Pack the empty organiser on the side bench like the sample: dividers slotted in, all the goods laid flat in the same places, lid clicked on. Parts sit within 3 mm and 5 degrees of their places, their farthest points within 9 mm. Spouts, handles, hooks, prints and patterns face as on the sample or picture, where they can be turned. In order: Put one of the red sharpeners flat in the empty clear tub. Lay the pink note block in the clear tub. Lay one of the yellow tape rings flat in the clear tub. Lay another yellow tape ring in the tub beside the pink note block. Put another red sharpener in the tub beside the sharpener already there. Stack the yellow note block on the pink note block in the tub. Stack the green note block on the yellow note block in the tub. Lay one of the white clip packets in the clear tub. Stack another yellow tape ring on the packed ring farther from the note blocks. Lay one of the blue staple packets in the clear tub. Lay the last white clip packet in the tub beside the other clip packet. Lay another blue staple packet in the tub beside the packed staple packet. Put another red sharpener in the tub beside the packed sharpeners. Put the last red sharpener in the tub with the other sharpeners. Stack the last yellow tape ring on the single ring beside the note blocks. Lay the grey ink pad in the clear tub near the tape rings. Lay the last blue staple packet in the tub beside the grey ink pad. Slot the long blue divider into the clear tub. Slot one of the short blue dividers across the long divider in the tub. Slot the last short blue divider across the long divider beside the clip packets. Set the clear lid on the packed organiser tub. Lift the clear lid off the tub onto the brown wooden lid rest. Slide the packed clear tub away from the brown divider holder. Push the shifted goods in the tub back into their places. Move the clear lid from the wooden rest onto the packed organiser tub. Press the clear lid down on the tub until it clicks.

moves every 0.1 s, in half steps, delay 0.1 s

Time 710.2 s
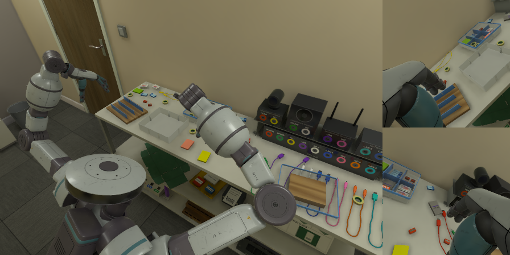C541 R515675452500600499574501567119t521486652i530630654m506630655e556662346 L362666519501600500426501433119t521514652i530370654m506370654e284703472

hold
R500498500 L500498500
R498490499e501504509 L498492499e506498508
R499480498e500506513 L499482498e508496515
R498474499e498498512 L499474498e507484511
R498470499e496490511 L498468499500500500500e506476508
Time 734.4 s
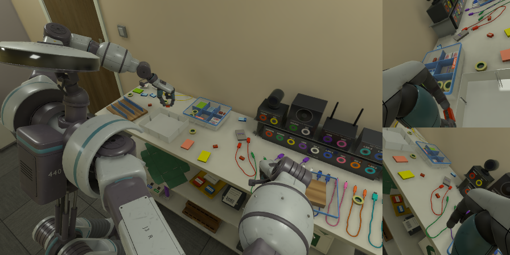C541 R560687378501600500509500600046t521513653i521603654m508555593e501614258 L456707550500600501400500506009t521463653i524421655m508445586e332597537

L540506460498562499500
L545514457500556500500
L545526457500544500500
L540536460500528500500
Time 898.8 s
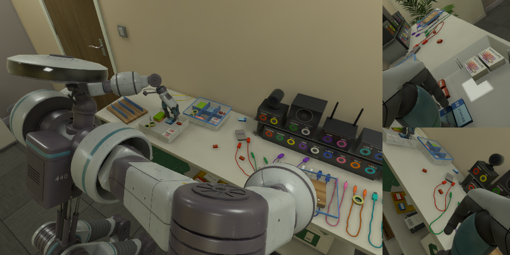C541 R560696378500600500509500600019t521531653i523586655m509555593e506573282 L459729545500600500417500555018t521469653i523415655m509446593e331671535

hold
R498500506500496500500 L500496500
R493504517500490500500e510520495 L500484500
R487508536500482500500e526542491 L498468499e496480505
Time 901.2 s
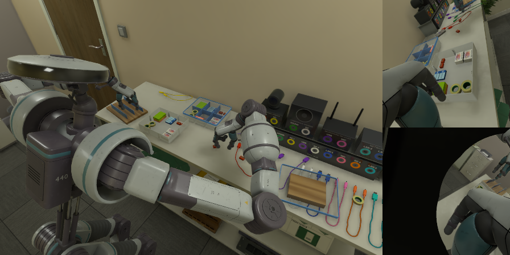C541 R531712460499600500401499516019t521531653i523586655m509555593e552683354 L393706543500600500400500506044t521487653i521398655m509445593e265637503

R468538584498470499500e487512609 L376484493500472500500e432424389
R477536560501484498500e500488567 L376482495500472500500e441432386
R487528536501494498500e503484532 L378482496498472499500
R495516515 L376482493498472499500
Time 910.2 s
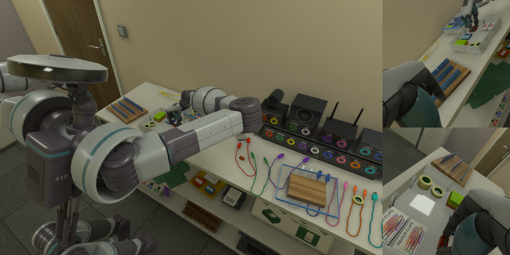C541 R465730525499600500419499559010t521537653i523579655m509555586e546637424 L328696541500600500410500456044t521487653i521398655m509445593e241606446

R500504500
hold
hold
Rt501503499
Rt500501500i500499500
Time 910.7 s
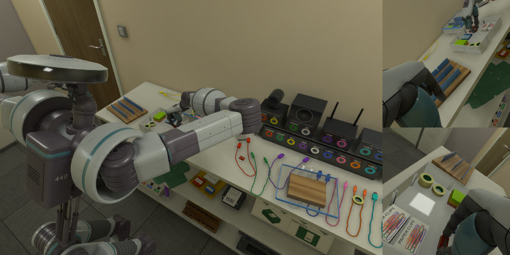C541 R465731525499600500419499559010t521537653i523579655m509555586e546638424 L328696541500600500410500456044t521487653i521398655m509445593e241606446

Rt500499500i500501500
hold
Rt500499500i500501500
Rt500499500i500501500
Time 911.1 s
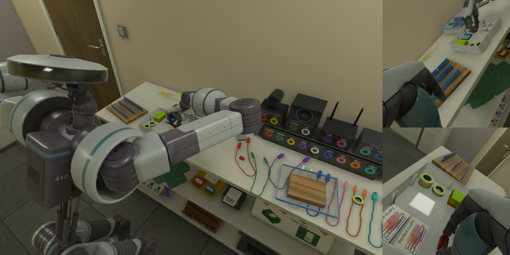C541 R465731525499600500419499559011t521535653i523580655m509555586e546638424 L328696541500600500410500456044t521487653i521398655m509445593e241606446

Rt500497500i499503500
hold
Rm500500503
Ri500501500
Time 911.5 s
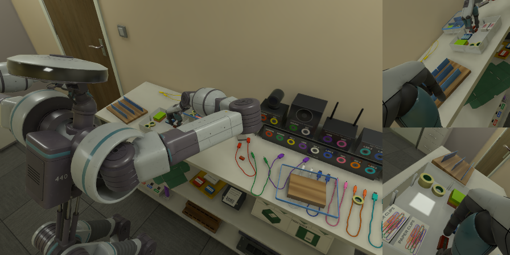C541 R465731525499600500419499559015t521533653i523583655m509555586e546638424 L328696541500600500410500456044t521487653i521398655m509445593e241606446

hold
Rm500500503
hold
Rm500500503
Rm500500502
Rm500500502
R500500500500496500500
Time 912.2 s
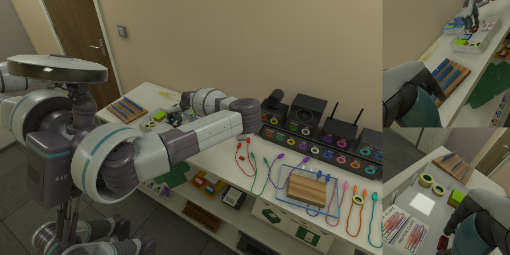C541 R465731525499600500419499559016t521533653i523584655m509554592e546638424 L328696541500600500410500456044t521487653i521398655m509445593e241606446

R500500500500492500500t500502500i500498500
Rt500506500i500494500
R499500502
Rt500505500i501495500
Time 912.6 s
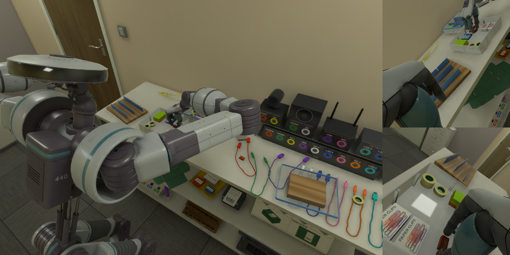C541 R465731525499600500417499556013t521534653i523582655m509554593e546639424 L328696541500600500410500456044t521487653i521398655m509445593e241606446

Rt500503499i500497499m500500499
Ri501496499m500500497
Rt501505499i501494499m500499496
Rm500500496
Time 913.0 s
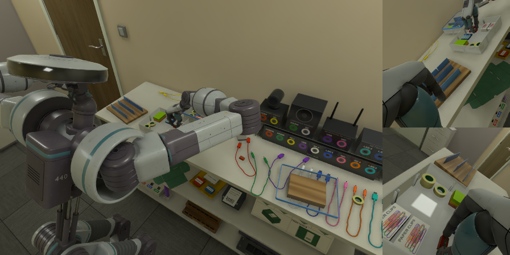C541 R465731525499600500417499556010t521536653i523579655m509554591e546639424 L328696541500600500410500456044t521487653i521398655m509445593e241606446

Rm500500496
hold
hold
R500500500
R498498499500502500500e499488502
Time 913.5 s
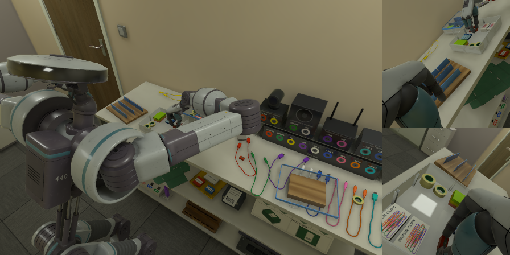C541 R465731525499600500417499556009t521537654i524578655m509554587e546639424 L328696541500600500410500456044t521487653i521398655m509445593e241606446

R497498497500506500500
R495498496500510500500
R495502494500508500500
hold
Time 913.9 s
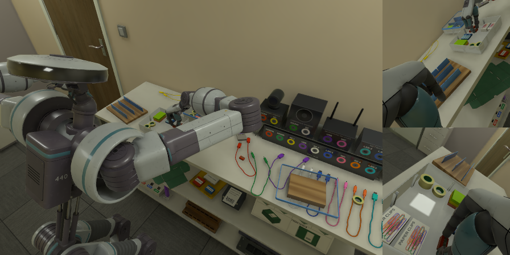C541 R464731525499600500420499559009t521537654i524578655m509554586e546636424 L328696541500600500410500456044t521487653i521398655m509445593e241606446

R500500500
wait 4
Rt500504499i500497499m500500499
R502500501t500501500i500499500
Rt500499500i500501500m500500501
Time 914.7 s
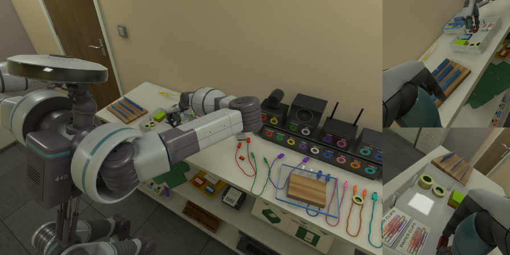C541 R464731525499600500420499560009t521537654i523579655m509554586e546636424 L328696541500600500410500456044t521487653i521398655m509445593e241606446

Rm500500501
Rt500499500i500501500
Rt500499500i500501500
Rt500497500i499503500
Rt500496500i499505500m500500502
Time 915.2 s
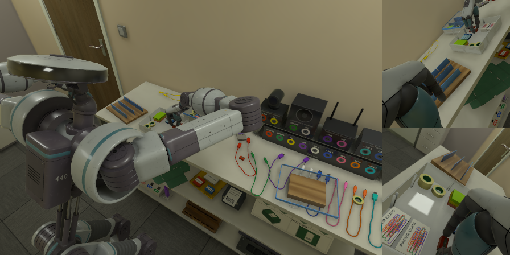C541 R464731525499600500420499560012t521535654i523580656m509554587e546636424 L328696541500600500410500456044t521487653i521398655m509445593e241606446

Ri499504499m500500503
Rt500499499i500502499m500499504
Ri500500499m500500503
Rt500501500m500500503
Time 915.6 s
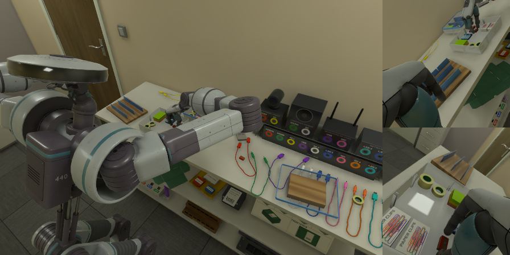C541 R464731525499600500420499560017t521532653i523584655m509554590e546636424 L328696541500600500410500456044t521487653i521398655m509445593e241606446

hold
hold
R500490500
R500474500
R502454499500498500500
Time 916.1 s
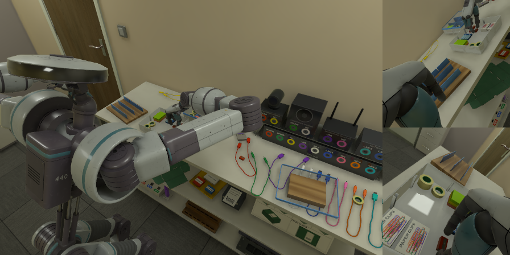C541 R464729525499600500420499560016t521532654i523584654m509554592e546636424 L328696541500600500410500456044t521487653i521398655m509445593e241606446

R509440492500494500500e509470484
R527440479500488500500
R546450466500478500500t500503500
R570472450500468500500t500506500i500497501e528522442
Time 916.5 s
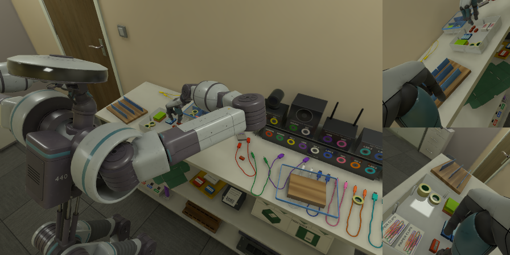C541 R468717522499600501416499555016t521533654i523584654m509554592e549631420 L328697541500600500410500456044t521487653i521398655m509445593e241606446

R590486438498458499500e531528432
R604496427498452499500i500495500e530530430
R606504422498450501500t500503499e524528436
R608500422498450499500t500500499i500497500e517516445
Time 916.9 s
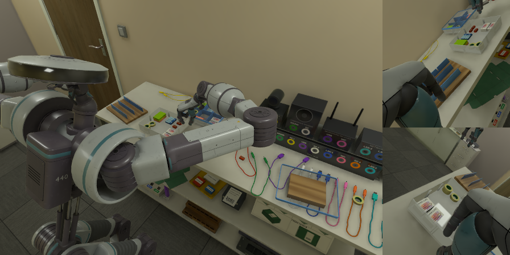C541 R487714508499600501403499526008t521538654i523580655m509554593e555636406 L328697541500600500410500456044t521487653i521398655m509445593e241606446

R608502422496448499500e514508456
R608504422496448499500t500499500i500499500e512504460
R608506422496448499500e510502461
R610500423497450497500e509496465
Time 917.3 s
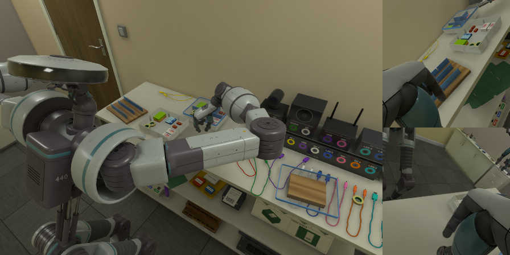C541 R510714492498600501401498489007t521538653i523578655m509554593e559639394 L328697541500600500410500456044t521487653i521398655m509445593e241606446

R608502422497450497500e508494469
R608504422496448499500e506494473
R610500423496448499500e505490470
R603508425497452497500e505494470
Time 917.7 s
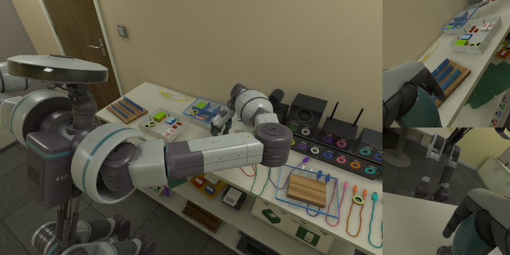C541 R533714475498600501412498453007t521538653i523578655m509554593e561638385 L328696541500600500410500456044t521487653i521398655m509445593e241606446

R595514431497460497500e505498470
R581524441497470497500e504504474
R570530450497478497500e503506478
R548530467e501506484
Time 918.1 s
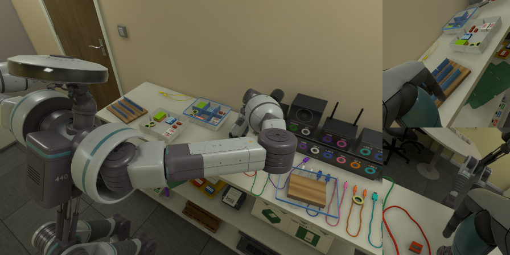C541 R551717461498600501427499431007t521538653i523578655m509554593e562638378 L328696541500600500410500456044t521487653i521398655m509445593e241606446

R529526480499496498500
R513514491499498498500
R503506497
hold
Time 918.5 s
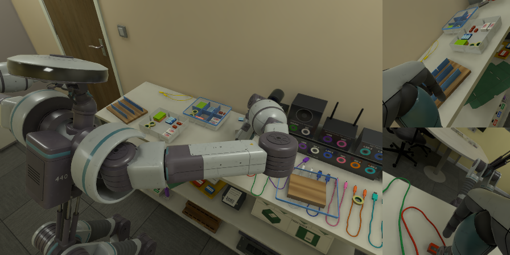C541 R557721458498600500430499429007t521538653i523578655m509554593e562639375 L328696541500600500410500456044t521487653i521398655m509445593e241606446

hold
R501510498
R501522498
R500530500
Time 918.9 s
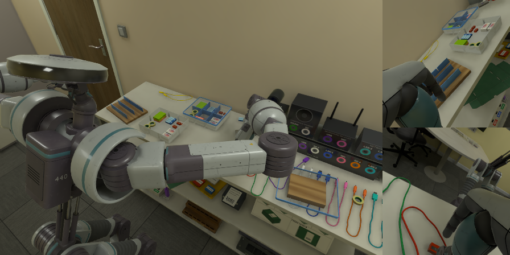C541 R557723457499600499430499429007t521538653i523578655m509554593e562639376 L328696541500600500410500456044t521487653i521398655m509445593e241606446

R500534500
R500532500
R500526500
R500516500
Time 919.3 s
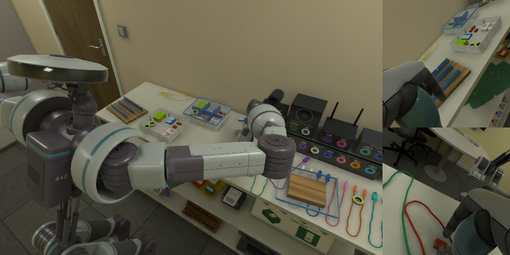C541 R557730457499600499430499429007t521538653i523578655m509554593e562642377 L328696541500600500410500456044t521487653i521398655m509445593e241606446

R500508500e500496500
R500504500
hold
R500500500500502500500
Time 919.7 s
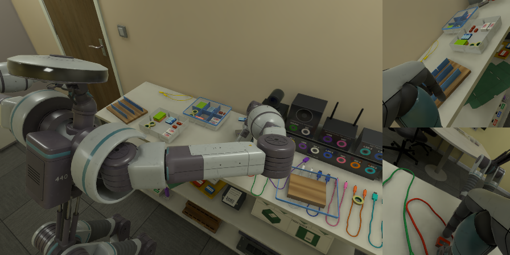C541 R557731457499600500430499429007t521538653i523578655m509554593e562643377 L328696541500600500410500456044t521487653i521398655m509445593e241606446

Rt500502500i500496500
R500500500t500504500i501495500
Ri501494500
Rt500504500i501496500
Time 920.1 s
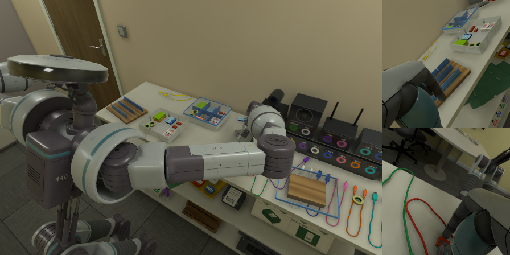C541 R557731457499600500429499429003t521540653i524575655m509554593e562643377 L328696541500600500410500456044t521487653i521398655m509445593e241606446

Rt500501500i500497499
Rt500502499i500497498m500500497
Rt500504499i500495499m500500496
hold
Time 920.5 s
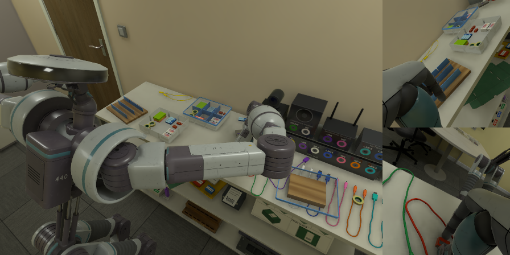C541 R557731457499600500429499429002t521540653i524573655m509554591e562643377 L328696541500600500410500456044t521487653i521398655m509445593e241606446

Rm500500496
hold
hold
R500498500
R500490500
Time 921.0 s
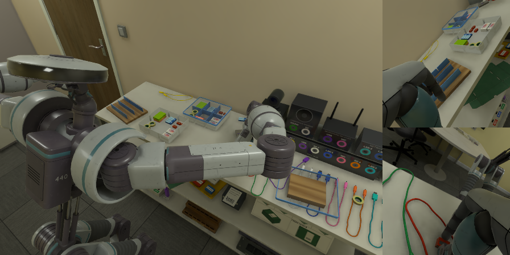C541 R557731457499600500429499429002t521541653i524572656m509554586e562643377 L328696541500600500410500456044t521487653i521398655m509445593e241606446

R500470500
R498452501
R489438507e501474496
R479434514e501470504
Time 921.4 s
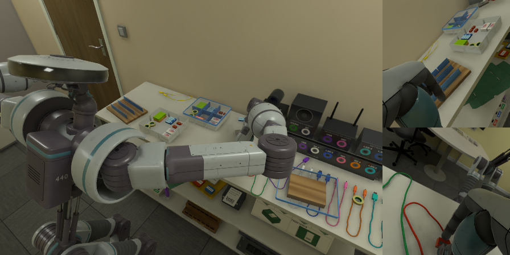C541 R557725457499600500429499429002t521541653i524572656m509554586e562641376 L328696541500600500410500456044t521487653i521398655m509445593e241606446

R456444533500498500500e498478520
R435464547499496502500e495490542
R415480564499496502500e491496564
R400494574498496499500e486502579
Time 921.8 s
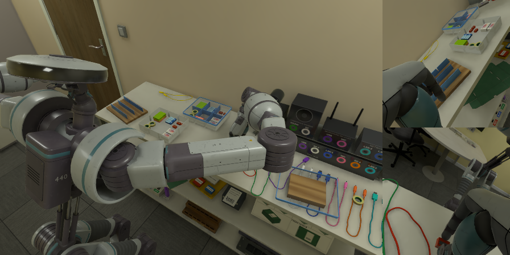C541 R548714464499600500430499428002t521541653i524572656m509554586e561636380 L328696541500600500410500456044t521487653i521398655m509445593e241606446

R392500580500496500500t501504499i501496499m500500499e481504590
R390502579499494502500t500502500e476506593
R395498576t500499501i500502501m499500507e472506585
R433500548502498501500t500498501i500502501e481504555
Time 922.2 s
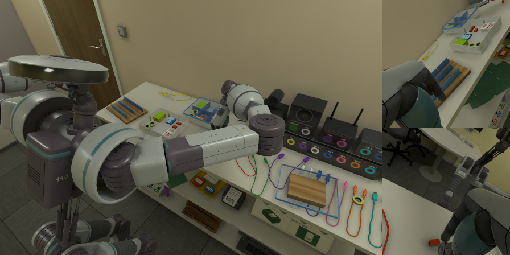C541 R526713480499600499433498426000t522545652i525568654m509554586e557637398 L328696541500600500410500456044t521487653i521398655m509445593e241606446

R476500518t500500501i499503500
Rt500501500
hold
hold
